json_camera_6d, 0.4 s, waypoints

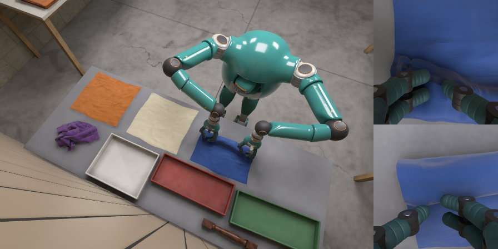R 121 74 1137, -13 62 78, 92 38 -15, 12, tips 0 -15 145, 12 14 146, -12 15 147. L 329 159 1103, -13 61 78, -91 -39 15, 12, tips 0 15 145, 12 -15 147, -12 -14 146. Base. Camera 1116, 2 -42 -91
{"right": {"position": [0.121, 0.074, 1.137], "rotation": [0.383, -0.693, 0.611, 0.915, 0.375, -0.149], "gripper": 0.012, "thumb": [0.000, -0.015, 0.145], "index": [0.012, 0.014, 0.146], "middle": [-0.012, 0.015, 0.147]}, "left": {"position": [0.329, 0.159, 1.103], "rotation": [-0.394, 0.691, -0.606, -0.910, -0.387, 0.150], "gripper": 0.012, "thumb": [0.000, 0.015, 0.145], "index": [0.012, -0.015, 0.147], "middle": [-0.012, -0.014, 0.146]}, "base": [0.000, 0.000, 0.000]}

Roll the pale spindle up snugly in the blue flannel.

{"right": {"position": [0.119, 0.081, 1.136], "rotation": [0.383, -0.694, 0.610, 0.915, 0.376, -0.147], "gripper": 0.013, "thumb": [0.000, -0.015, 0.145], "index": [0.012, 0.016, 0.148], "middle": [-0.012, 0.014, 0.146]}, "left": {"position": [0.327, 0.165, 1.102], "rotation": [-0.395, 0.696, -0.600, -0.910, -0.387, 0.151], "gripper": 0.013, "thumb": [0.000, 0.016, 0.145], "index": [0.012, -0.014, 0.146], "middle": [-0.012, -0.016, 0.147]}, "base": [0.000, 0.000, 0.000]}
